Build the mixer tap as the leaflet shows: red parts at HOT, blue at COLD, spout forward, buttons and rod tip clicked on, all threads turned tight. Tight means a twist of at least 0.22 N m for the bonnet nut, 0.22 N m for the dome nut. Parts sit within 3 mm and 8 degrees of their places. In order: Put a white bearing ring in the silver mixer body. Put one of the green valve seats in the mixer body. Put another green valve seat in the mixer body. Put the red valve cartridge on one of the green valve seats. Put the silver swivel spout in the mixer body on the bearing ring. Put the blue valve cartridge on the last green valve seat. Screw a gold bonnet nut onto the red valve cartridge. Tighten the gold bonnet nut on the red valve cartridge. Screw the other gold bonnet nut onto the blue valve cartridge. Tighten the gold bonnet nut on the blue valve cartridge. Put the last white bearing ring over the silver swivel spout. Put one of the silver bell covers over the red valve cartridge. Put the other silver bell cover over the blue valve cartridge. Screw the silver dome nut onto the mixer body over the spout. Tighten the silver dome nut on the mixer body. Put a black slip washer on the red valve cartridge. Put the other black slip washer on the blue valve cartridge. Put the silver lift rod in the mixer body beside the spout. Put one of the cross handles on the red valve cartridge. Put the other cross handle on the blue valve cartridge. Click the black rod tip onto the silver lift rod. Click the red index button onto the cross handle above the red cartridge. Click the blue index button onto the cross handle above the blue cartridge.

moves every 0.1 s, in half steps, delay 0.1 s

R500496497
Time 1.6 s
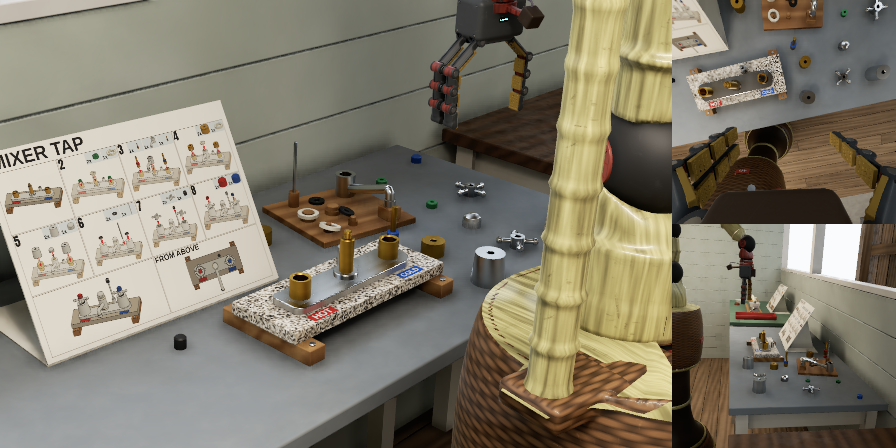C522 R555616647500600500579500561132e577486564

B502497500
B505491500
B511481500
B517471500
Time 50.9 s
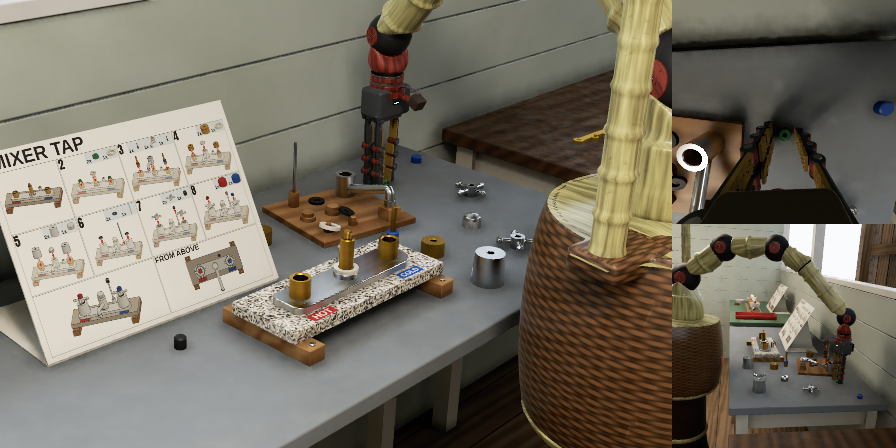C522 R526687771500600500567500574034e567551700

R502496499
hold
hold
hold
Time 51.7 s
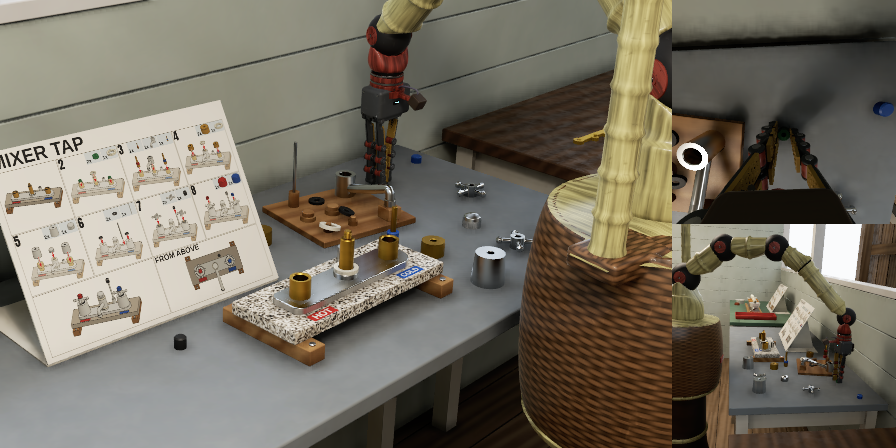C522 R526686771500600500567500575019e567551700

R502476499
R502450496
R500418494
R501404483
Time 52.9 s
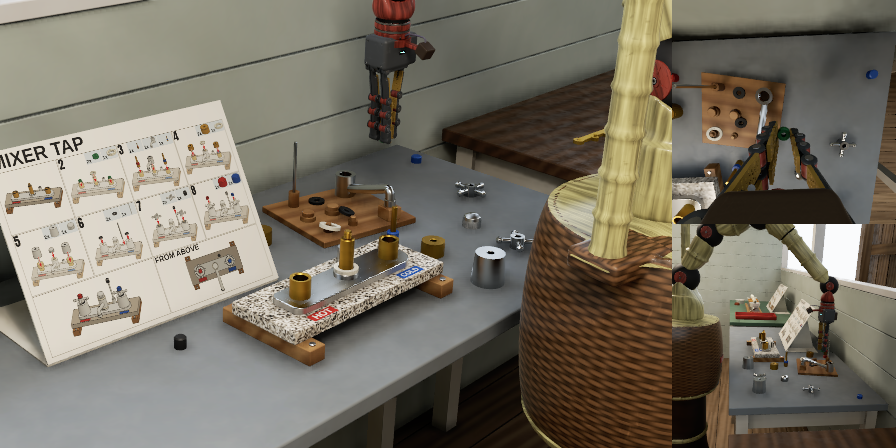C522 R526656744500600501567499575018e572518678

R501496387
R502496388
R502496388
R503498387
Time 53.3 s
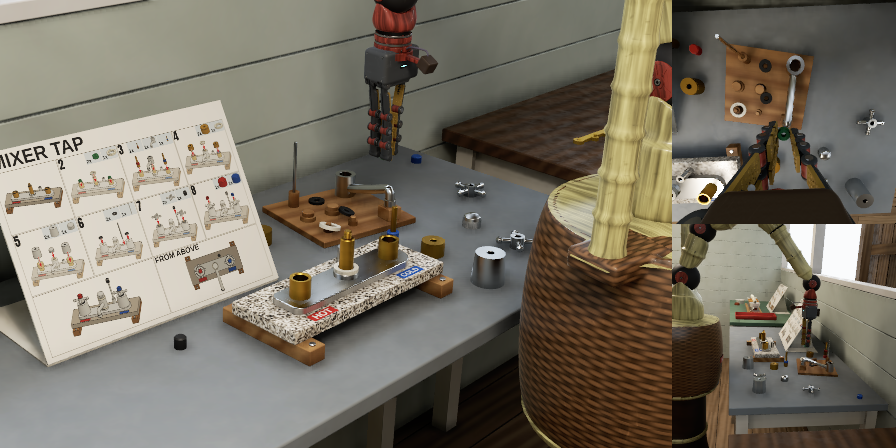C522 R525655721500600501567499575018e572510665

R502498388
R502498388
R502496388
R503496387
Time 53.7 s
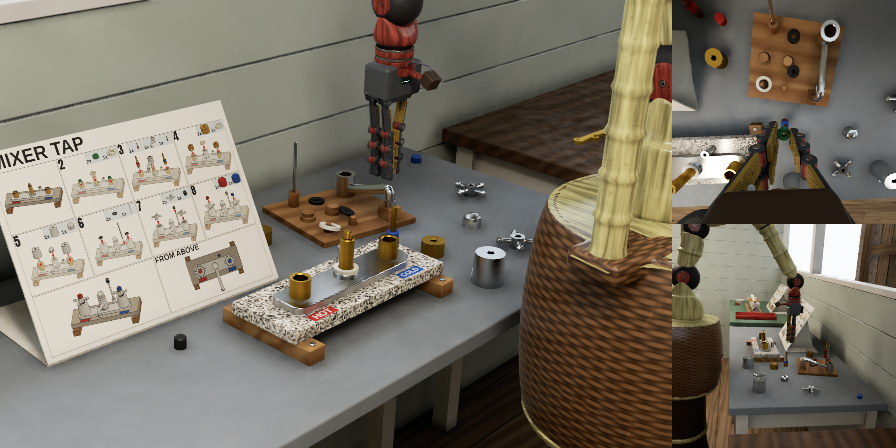C522 R525656700500600501567499574018e573504653

R503496390
R502500391e492484454
R501504397
R502510407
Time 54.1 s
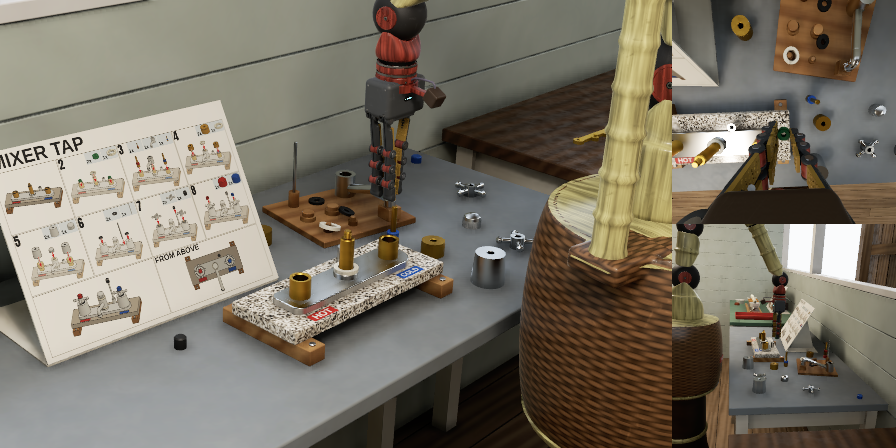C522 R525656674500600501567499575018e574500641

R504518428
R503522451498500501500
R502520475
R501516492
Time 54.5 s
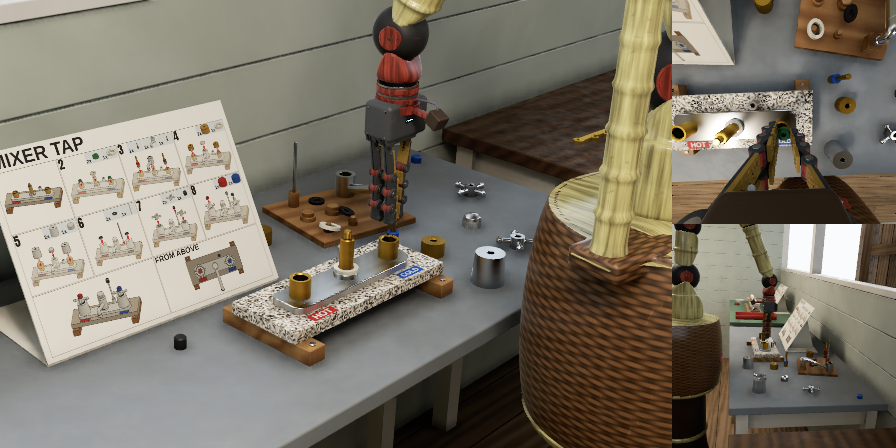C522 R525659660500600500567499575018e572500635

R502508499
hold
hold
hold
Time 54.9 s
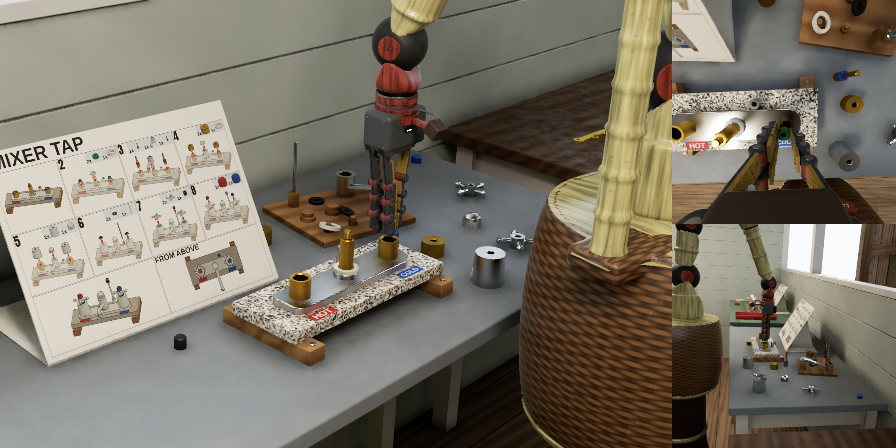C522 R525662658500600500567500575018e570501636

hold
hold
R504498502
hold
R504498502
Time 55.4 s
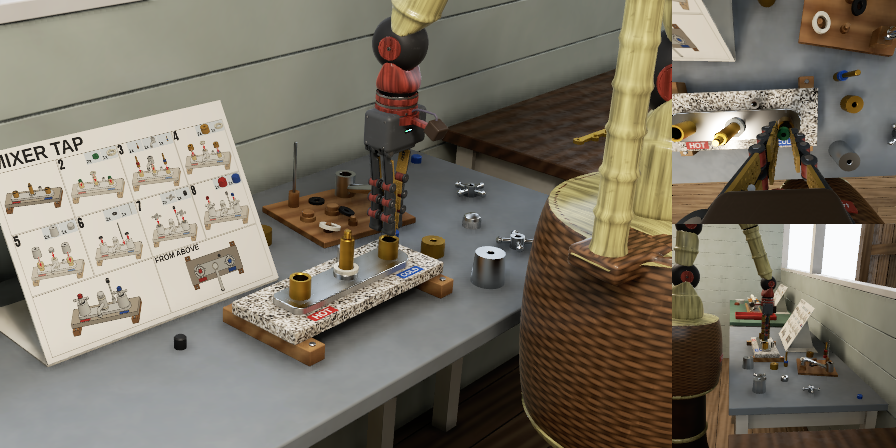C522 R525662658500600500567500575018e570501636

hold
hold
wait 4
R503502500
R503508500
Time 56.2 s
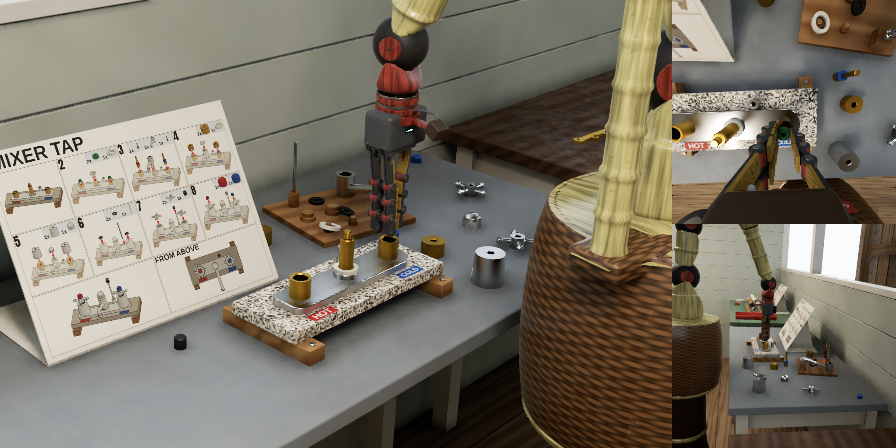C522 R525662658500600500567500575018e570501636

R503510500
R501508502
R503508500
R504508499
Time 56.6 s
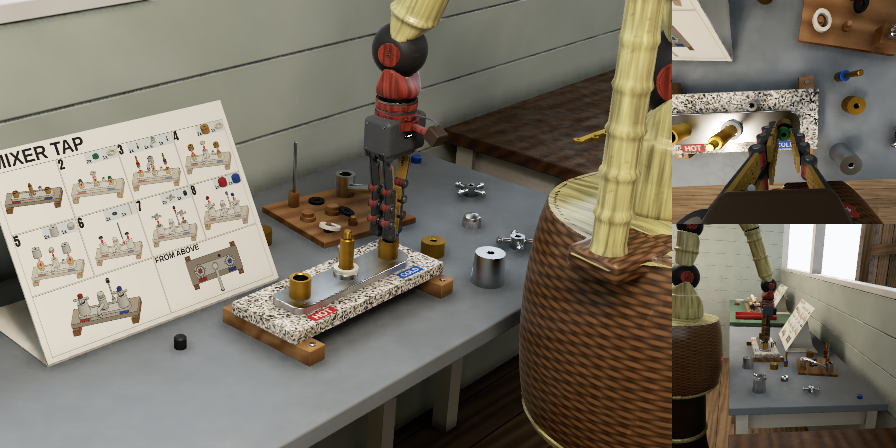C522 R525665658500600500567500575018e568503637

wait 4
R503498500500500500511
hold
hold
hold
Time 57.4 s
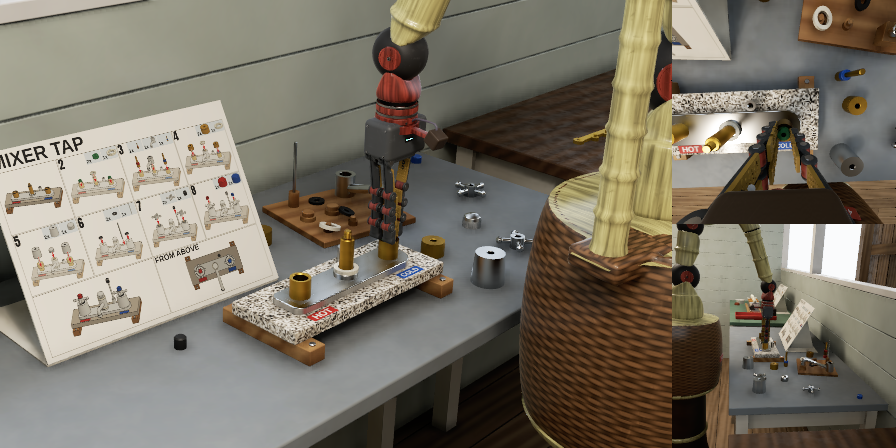C522 R525666658500600500567500575018e568504637

hold
hold
hold
hold
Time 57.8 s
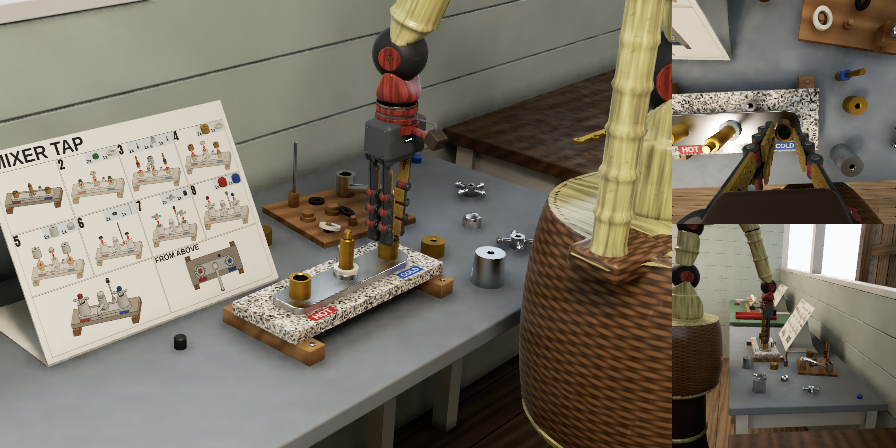C522 R525666658500600500567500575030e567504637

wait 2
R500478503
R492458509
R472452532
R452462554500498500500
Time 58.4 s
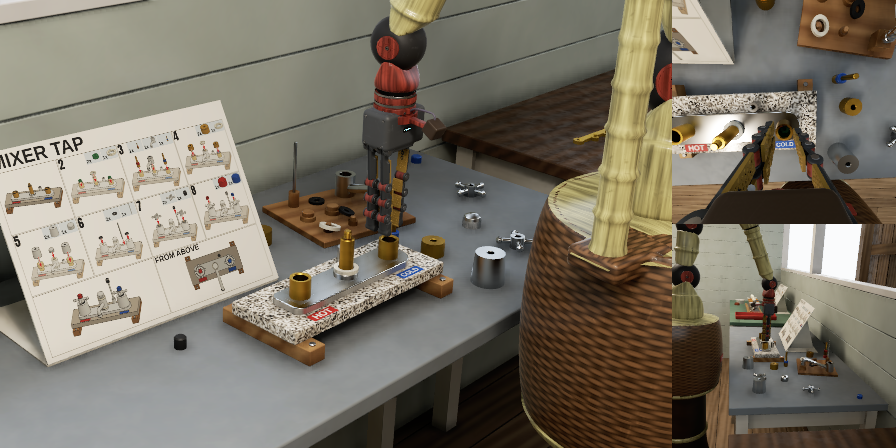C522 R523661659500600500567500575030e570502636

R433480573500494500500
R426492579500494500500
R427498581500492500500
R428496579501492502500
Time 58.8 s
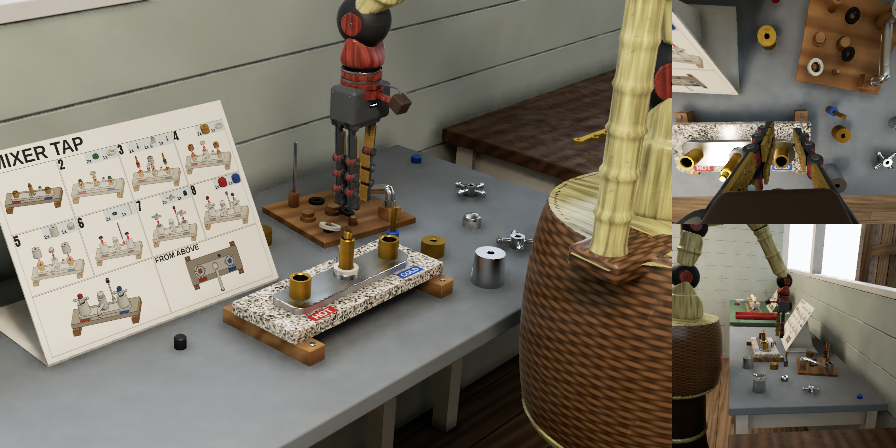C522 R509658674500600499564500577030e565504642

R429496577501490502500
R427496575501490502500
R424498578501490502500
R424498578501490502500
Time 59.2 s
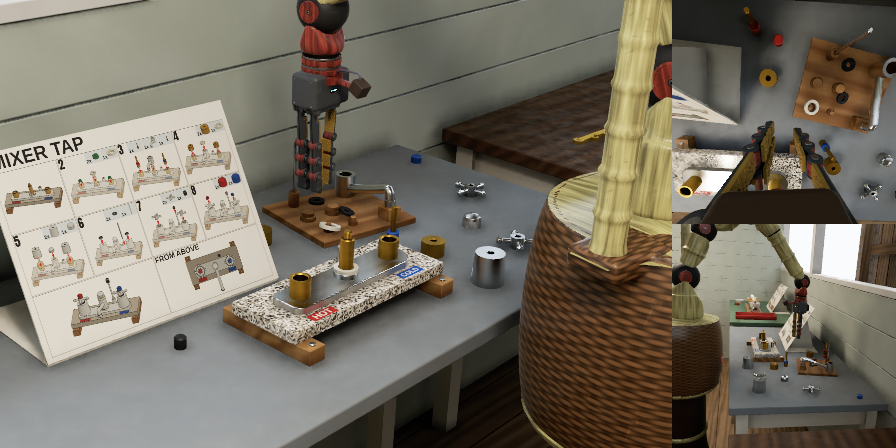C522 R494657691501600499558500581030e556512651

R426498576501490502500
R426496576503490503500
R423496573503490503500
R418496564501490502500
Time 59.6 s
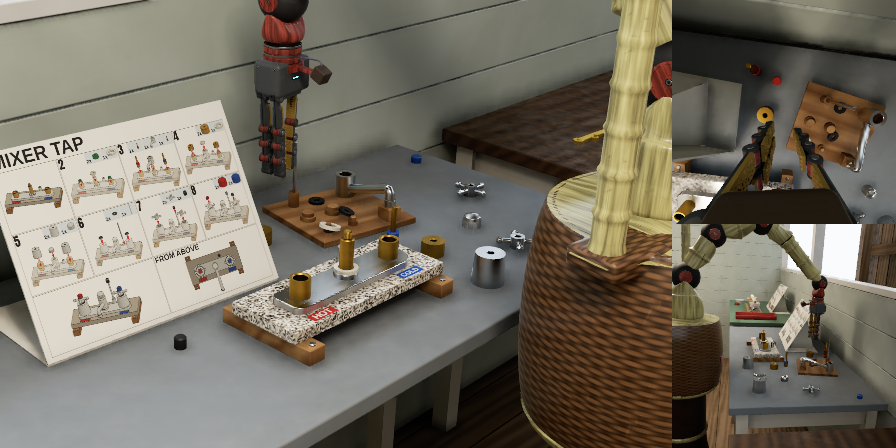C522 R478658707501600499552500585030e548522660

R409496535501490502500
R403498504501492502500
R406502475503494503500
R421508465503496503500
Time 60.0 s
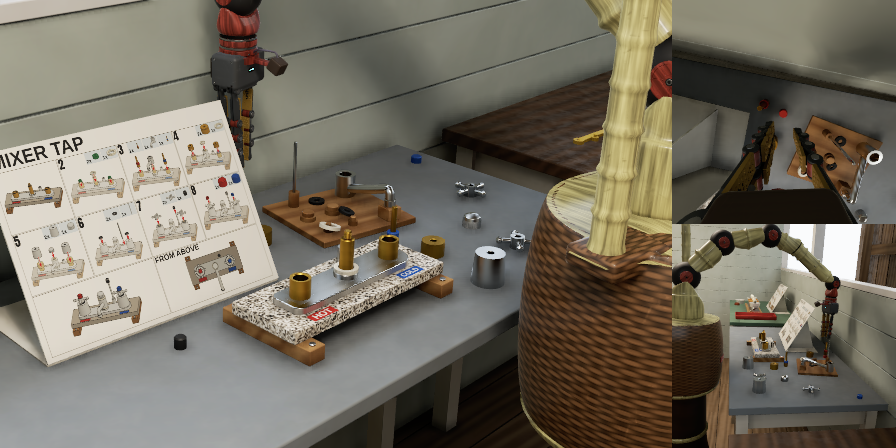C522 R458658713501600499547500588030e537535664

R446522470
R472532482
R492532494
R500520497
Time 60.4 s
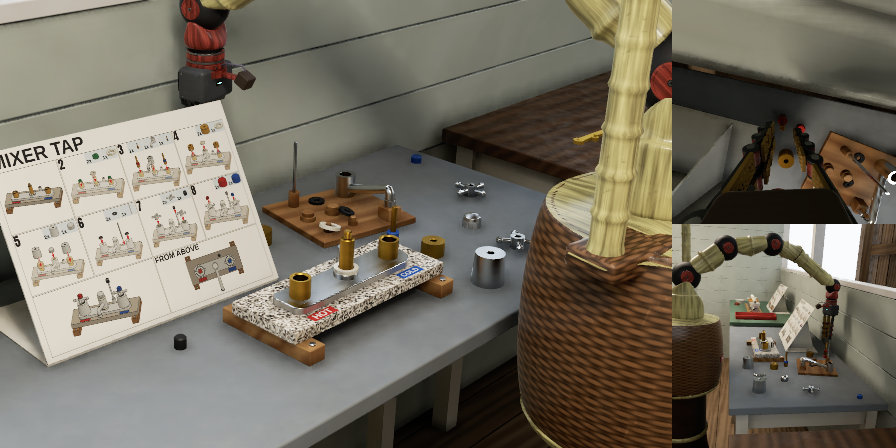C522 R448663708501600500546500589030e530545662

hold
R503500497
hold
hold
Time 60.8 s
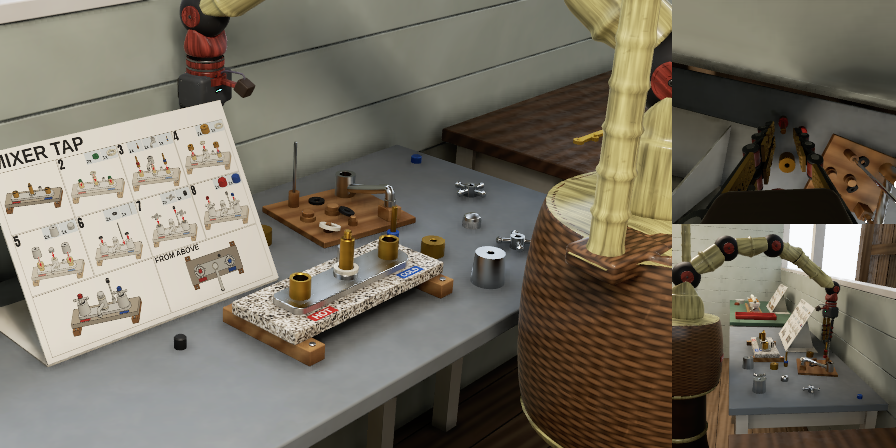C522 R447665708500600500546500589030e529546662

R503514497500498500493
R505532496
R505542496
R502534499
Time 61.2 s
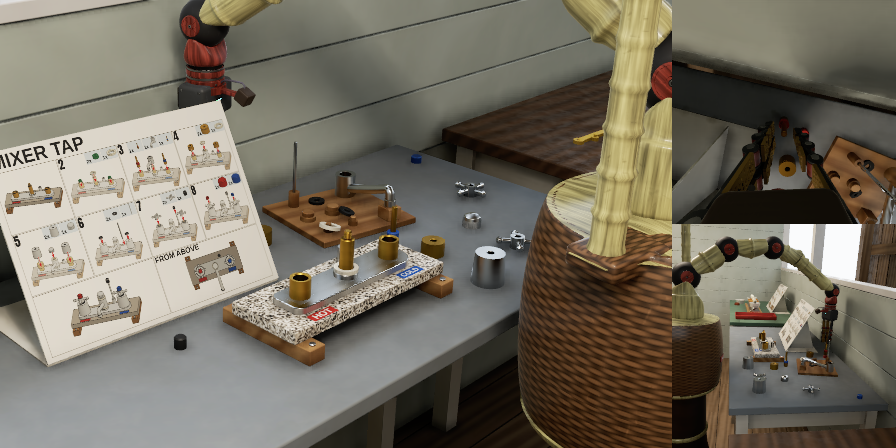C522 R448670707500600500545500589030e528549662

R503524497
R504514499
hold
R504498499
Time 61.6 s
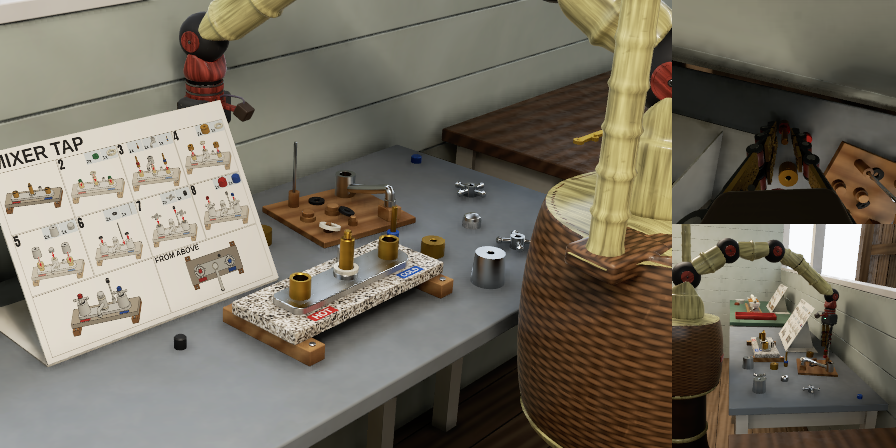C522 R447676707500600500545500589023e527553663

hold
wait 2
R503496500
R503496500500500500477
hold
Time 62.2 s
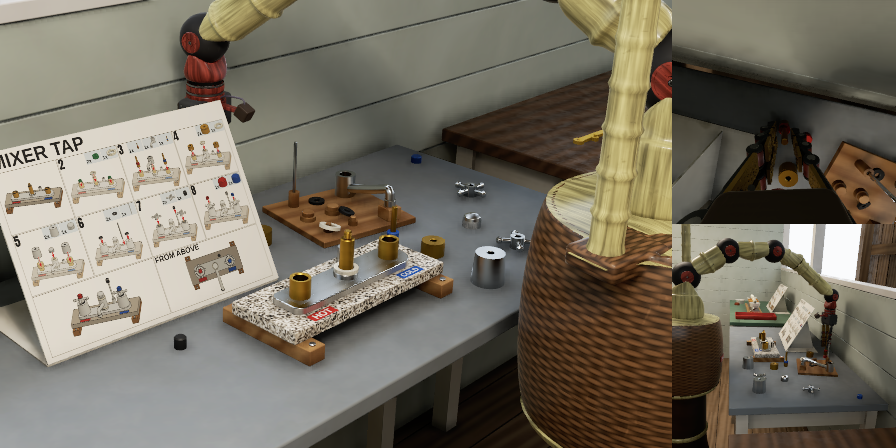C522 R447676707500600500545500589023e527553663

hold
hold
hold
hold
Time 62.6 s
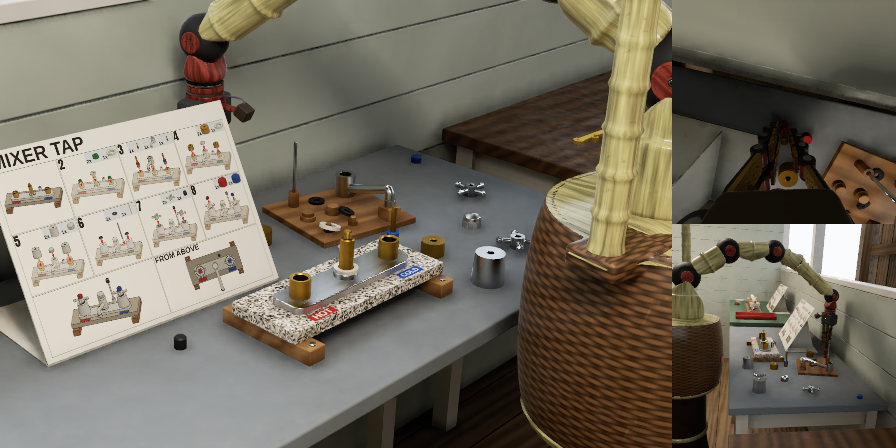C522 R447676707500600500545500589012e527553663

hold
hold
hold
hold
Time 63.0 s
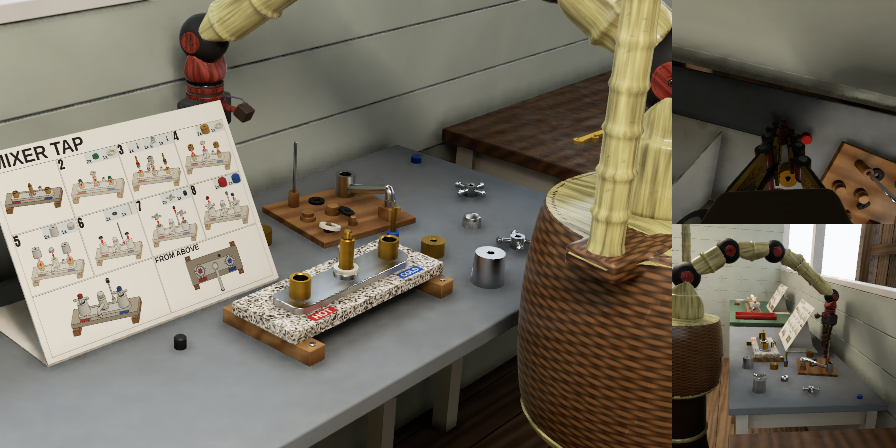C522 R447676707500600500545500589006e527553663

hold
hold
hold
hold
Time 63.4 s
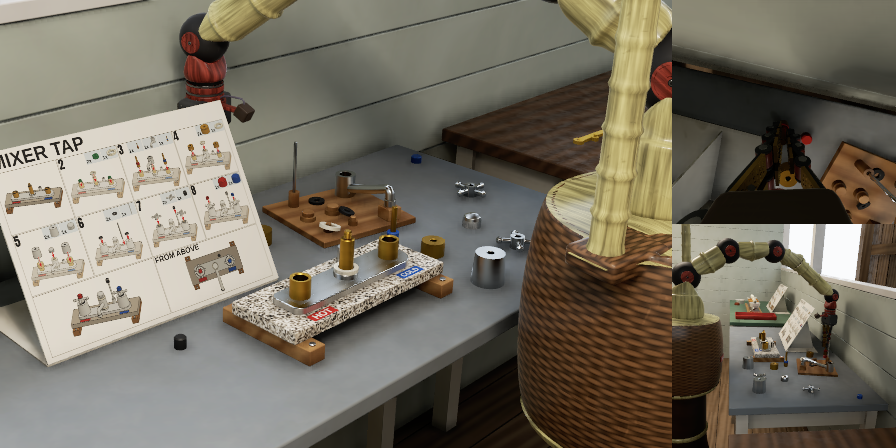C522 R447676707500600500545500589006e527553663

R504494499
hold
hold
hold
R504472499
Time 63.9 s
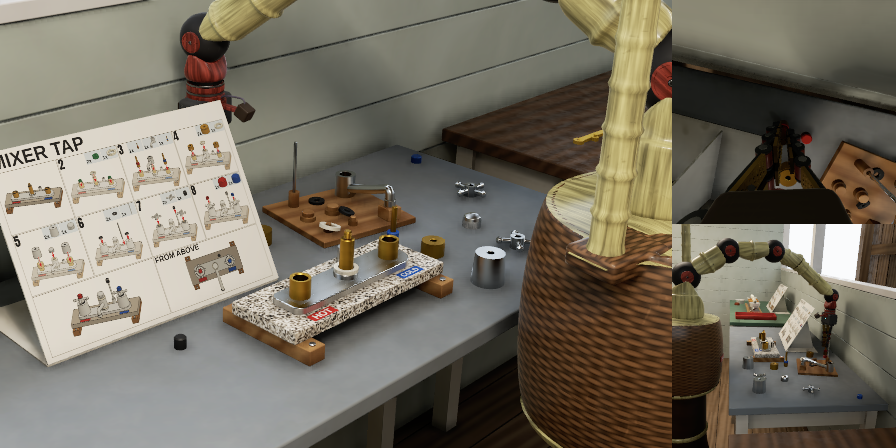C522 R448676707500600500545500589006e527553663

R503446497
R502410499
R504394499
R504382499
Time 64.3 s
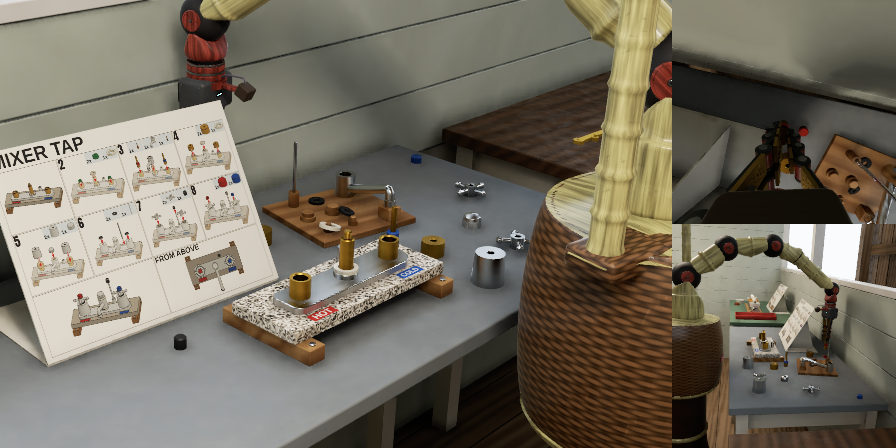C522 R448664707500600500545500589006e529546662

R513384497
R541406483499502498500
R575434471499504498500
R600464460500506500500
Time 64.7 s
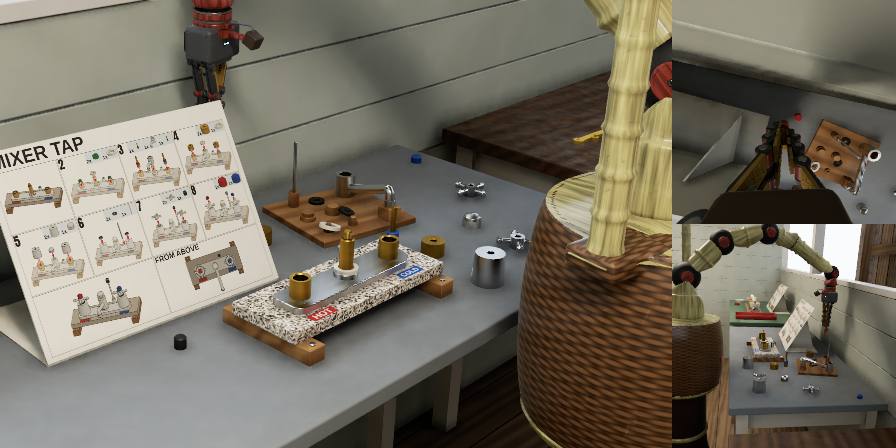C522 R453644705500600500546500589006e535532658

R607480456500506500500
R610494454499506498500
R609498455497508497500
R610498456497508497500
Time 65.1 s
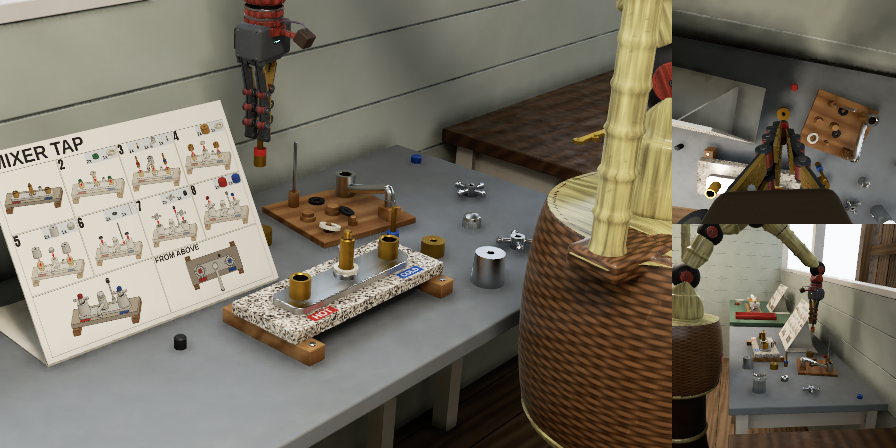C522 R474641696499600501550500587006e549515652

R609496452499510498500
R597494438499510498500
R579494420500510497500
R542496401500508497500
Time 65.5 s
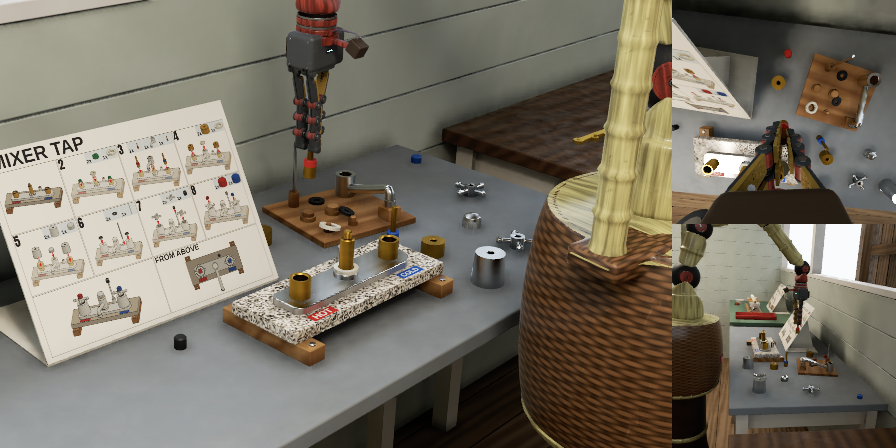C522 R495641684499600500556500583006e563504645

R509498390499508498500
R491498384499508498500
R488496384499510498500
R490496383497510500500
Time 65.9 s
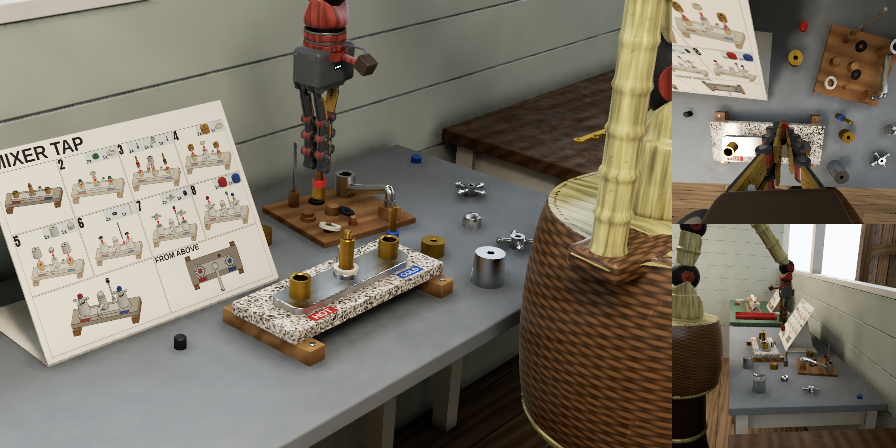C522 R497641665500600501560499580006e566499634

R490494383498508501500
R488496384498506501500
R488498384498506501500
R487508393497506500500
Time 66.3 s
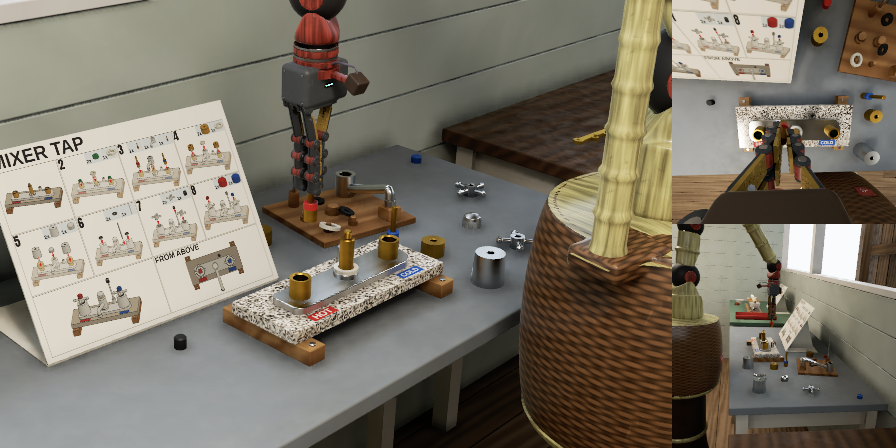C522 R494641638500600501565499576006e567497624

R489520407
R494536437
R497544466
R501536489
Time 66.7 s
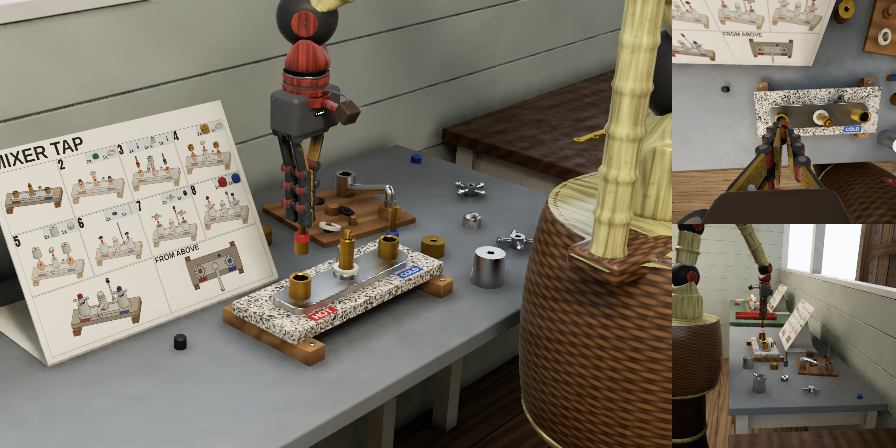C522 R492647621501600501567499575006e563499616

R500520497
hold
hold
hold
